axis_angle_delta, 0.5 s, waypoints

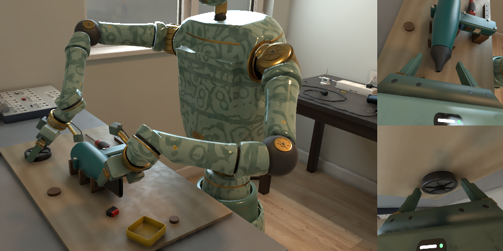R 611 -260 31, 44 -37 -82, 65 76 0, 100. L 522 113 85, 1 -70 -71, -100 0 0, 84. Base. Camera 926 902 586, -58 -72 -37, -79 61 4

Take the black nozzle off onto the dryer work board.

right position: -3.5 3.5 5.9; rotation: 0.81 0.38 -0.45 24.6
left position: 0.0 0.0 0.0
